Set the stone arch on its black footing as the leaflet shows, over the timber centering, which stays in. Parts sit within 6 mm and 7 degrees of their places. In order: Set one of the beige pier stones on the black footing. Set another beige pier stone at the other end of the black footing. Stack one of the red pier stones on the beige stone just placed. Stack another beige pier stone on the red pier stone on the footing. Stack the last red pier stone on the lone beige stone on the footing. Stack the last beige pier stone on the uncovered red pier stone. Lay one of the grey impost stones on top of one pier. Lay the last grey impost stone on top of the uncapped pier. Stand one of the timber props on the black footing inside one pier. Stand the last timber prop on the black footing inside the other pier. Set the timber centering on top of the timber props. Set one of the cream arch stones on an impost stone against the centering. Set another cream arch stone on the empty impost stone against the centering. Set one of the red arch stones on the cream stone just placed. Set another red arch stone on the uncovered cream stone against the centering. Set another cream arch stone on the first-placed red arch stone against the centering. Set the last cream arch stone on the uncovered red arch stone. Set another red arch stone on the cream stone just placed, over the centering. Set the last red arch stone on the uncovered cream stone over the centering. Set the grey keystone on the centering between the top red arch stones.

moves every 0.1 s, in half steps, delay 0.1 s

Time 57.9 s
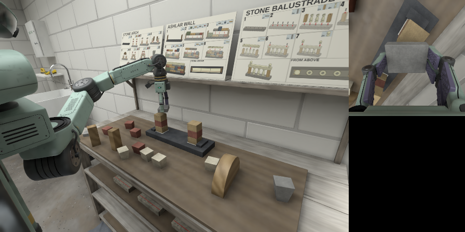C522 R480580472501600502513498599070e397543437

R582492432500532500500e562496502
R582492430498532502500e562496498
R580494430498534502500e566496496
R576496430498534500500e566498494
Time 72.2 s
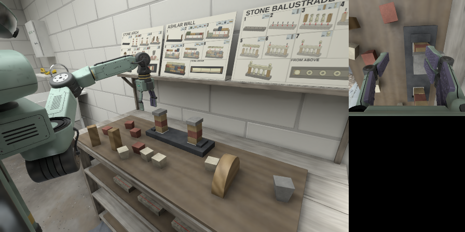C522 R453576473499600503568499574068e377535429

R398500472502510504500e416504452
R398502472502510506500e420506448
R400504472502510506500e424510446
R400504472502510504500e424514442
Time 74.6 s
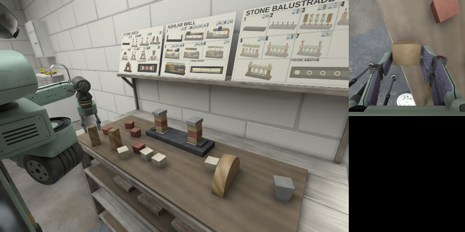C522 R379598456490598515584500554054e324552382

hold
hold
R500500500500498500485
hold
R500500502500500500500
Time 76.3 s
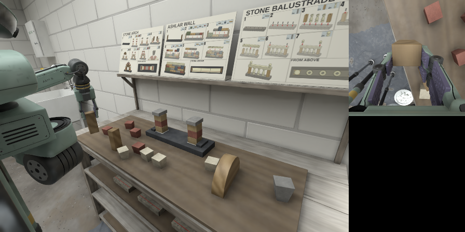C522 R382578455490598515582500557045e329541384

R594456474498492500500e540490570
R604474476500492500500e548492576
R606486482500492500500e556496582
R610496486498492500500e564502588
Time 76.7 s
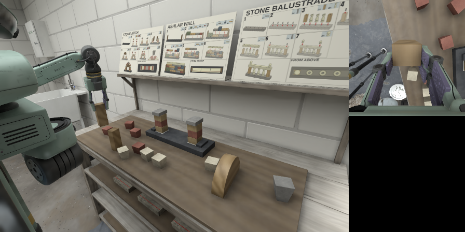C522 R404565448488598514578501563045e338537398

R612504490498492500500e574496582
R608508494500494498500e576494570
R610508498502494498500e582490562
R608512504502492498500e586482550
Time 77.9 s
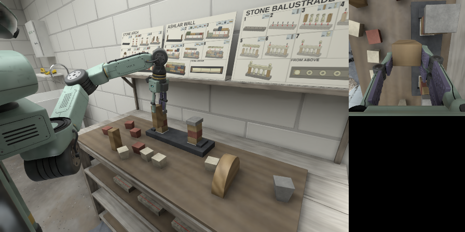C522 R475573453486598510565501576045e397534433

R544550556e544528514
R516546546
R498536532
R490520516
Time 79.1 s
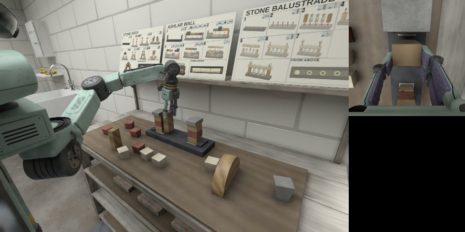C522 R485588466486598511563500578045e407542437

R492514506
R492512504
R494510504
R496508504
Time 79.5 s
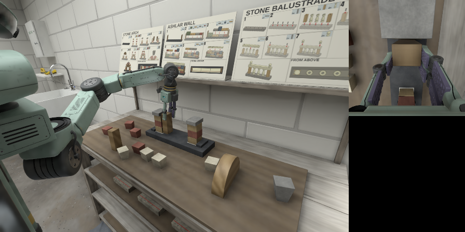C522 R483590467486598511563500578045e405543438

hold
R498502502500500500514
hold
hold
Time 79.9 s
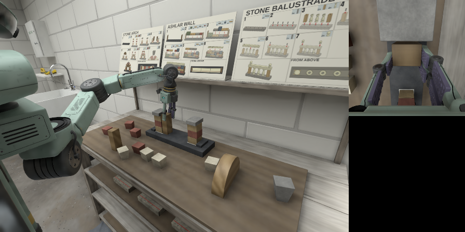C522 R483591468486598511563500578047e405544438

hold
hold
hold
R500498500
R502490498
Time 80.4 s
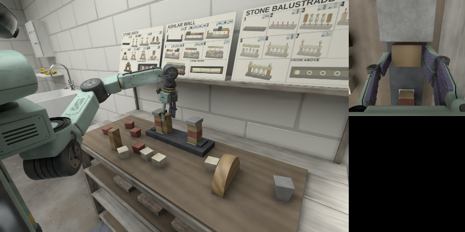C522 R483592468486598511563500578060e405544438

R504478496500500500509e504484494
R506458494e508474490
R500442492e504472488
R470436484498498496500e466474486
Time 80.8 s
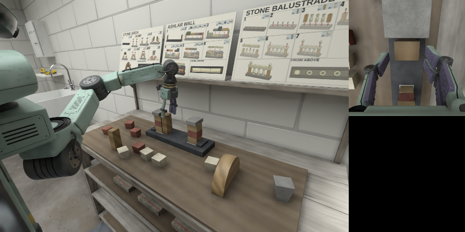C522 R483585467486598511563500578069e406541437

R434442478494496492500e428478484
R412456476492494490500e404488482
R402470474492494488500e392498478
R400484474492494490500e392508474
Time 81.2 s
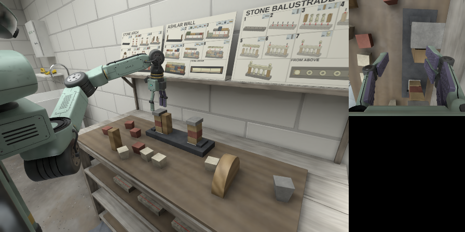C522 R468573462493599507561499580069e393536433

R398494474490494492500e394518470
R396504472490494490500e394526466
R396512472490494490500e396534460
R396520472492494490500e398538452
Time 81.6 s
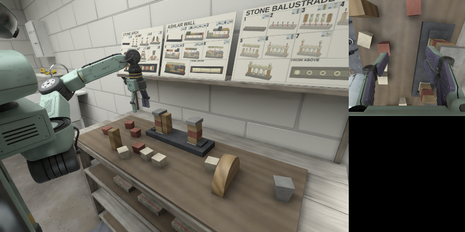C522 R446572457501600501557498582069e369539427

R400526474492494490500e402518434
R402534474490494492500e410518430
R404540476490494492500e416520424
R416544478492494490500e428520424
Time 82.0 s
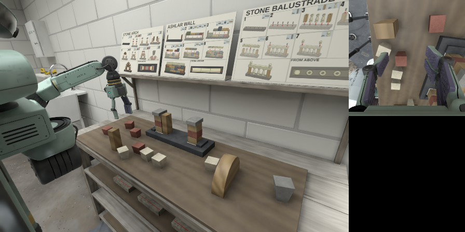C522 R424579451509600496553499585069e346545414

R426544480492494492500e440528434
R446534486494496494500
R470520492
R486512496
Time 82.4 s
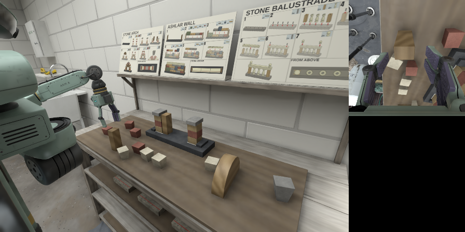C522 R410587448515599492550500587069e333551400

hold
hold
hold
R502514498
R504530498500500498492
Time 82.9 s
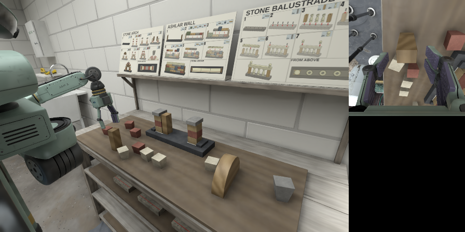C522 R409588447514599492550500587069e332553399

R506540498
R506544496498500500486e496520502
R506536496e496512500
R504520498e496508498
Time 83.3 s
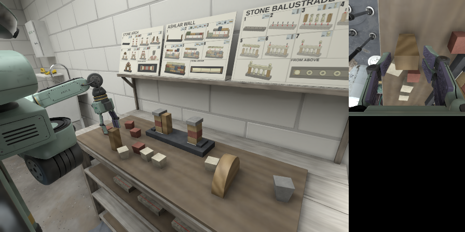C522 R410596446515598491550501587056e331557399

R502510498e498502498
hold
hold
R500500500500498500484
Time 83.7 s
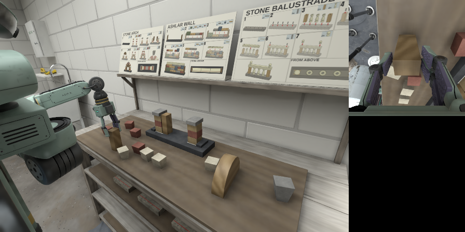C522 R411599446515598491550501587054e331558399

hold
hold
hold
hold
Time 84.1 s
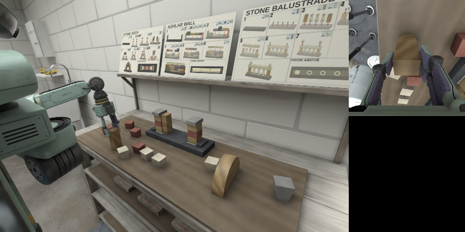C522 R411599446515598491549501587046e331558399

hold
R500498500
R500490500500500500504
R502478500
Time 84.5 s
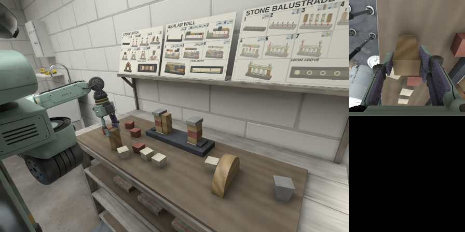C522 R411599446515598491549501587045e331558399

R510460502500502500500
R524446502
R552444504500504500500e534458534
R578450506500506500500e550452548
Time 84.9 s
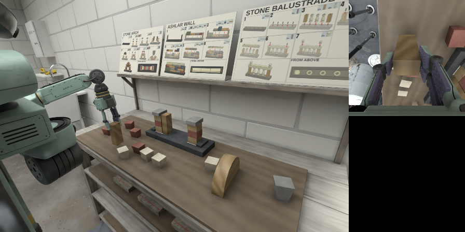C522 R415589446515598491550501586045e333554402

R594454506e562456558
R600462506500504498500e568464558
R600470506502506498500e572468554
R604476506502506498500e578472554
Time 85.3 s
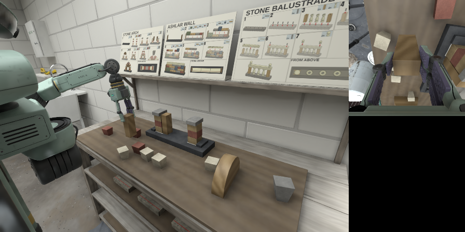C522 R435580448514598490554501584045e347544413

R604484508500504500500e580474550
R604490508500504500500e584480548
R604498508502504498500e584486542
R606502508502506498500e590508548
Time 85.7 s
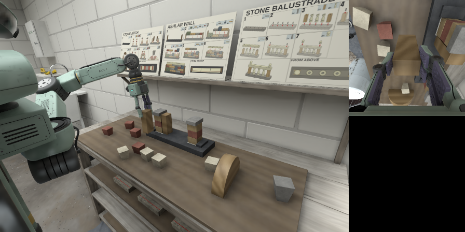C522 R459577449513599489557501582045e365538425

R606508508e594526550
R606516508500504498500e594522540
R604522508500506498500e594512528
R598526506e590508520
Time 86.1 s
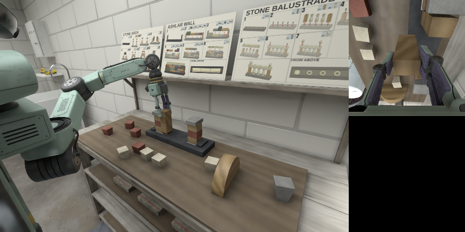C522 R482579450513598488560501580045e387541434

R588528506502504498500
R572528506502504498500
R550522506
R528514504
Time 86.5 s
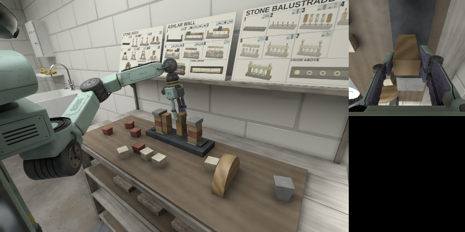C522 R500585451513598488563501578045e405544438

R512508502
hold
R498500500500502500500
R498498500
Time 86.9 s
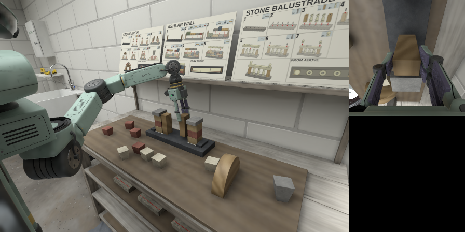C522 R503586451514598489563500578045e408545438

R500498500500500500500
R502500500
R504508498
R506514496
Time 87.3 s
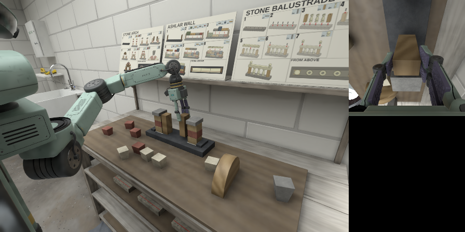C522 R503586451514598489563500578045e409545438

R508516494
R508516492e506498500
R508514492
R506510494
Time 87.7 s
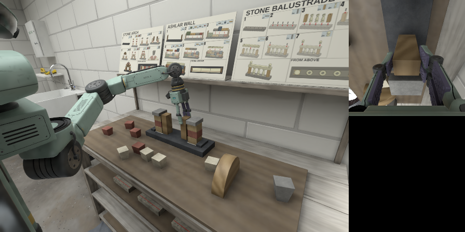C522 R505590450513598489563500578045e409546438

R504508498
R502506498498500500514
hold
hold
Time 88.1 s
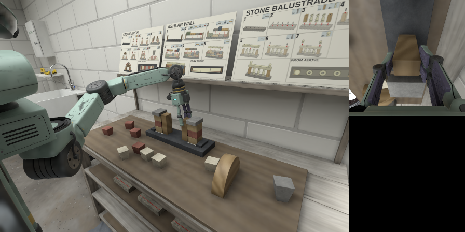C522 R505592449513598488563501578047e410547439

hold
hold
hold
R500498500
R500490502
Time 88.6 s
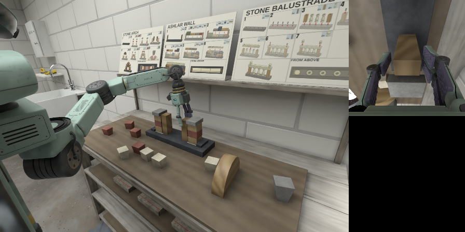C522 R505592449513598488563501578060e410547439

R498476504500500500507
R494456504502502500500
R494440502502506500500
R500436488502518500500e516468488
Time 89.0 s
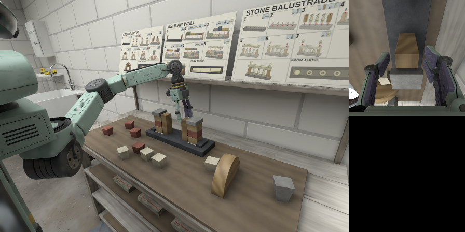C522 R505584450513598489564500577067e410545438

R510444470504530502500e524468486
R522462450506536502500e532480490
R532484436504538500500e534492494
R534500432504538500500e536498496
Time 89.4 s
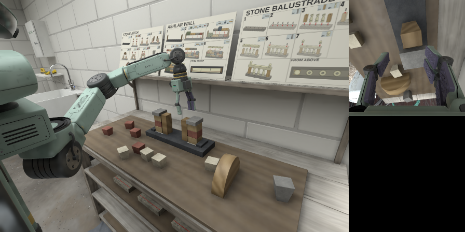C522 R508574442510599489580498560067e415539436

R536508430504538502500e538500494
R536512430506538502500
R536516432506538500500
R534518434504536500500
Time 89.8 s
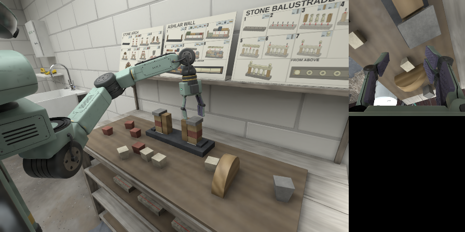C522 R516576426506599491594497534067e424539434

R534520434504536500500e542504490
R536520434504538500500e544502488
R536520434504538500500e548506488
R536522434504538500500e550510486
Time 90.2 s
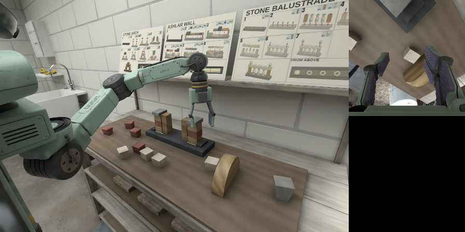C522 R523580411503600493600497506067e433540432

R534524434504538500500e550510484
R534524434504538500500e552510480
R536524434504538500500e552510478
R536524434506536500500e552510476
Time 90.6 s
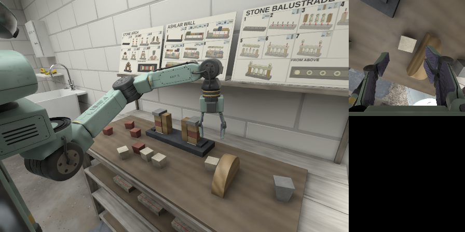C522 R531585397501600495597498476067e445542428

R534524436506536500500e552510474
R532524438504536500500e548514474
R530522444504532500500e542512474
R522516462502522500500e530506480
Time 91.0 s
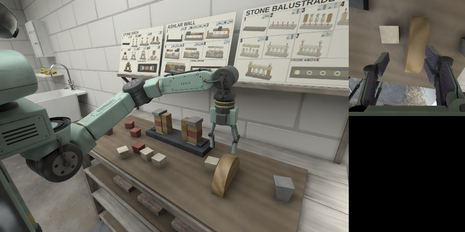C522 R538591383500600499587500451067e457545422

R514508476502514500500
R506504488500508498500
hold
hold
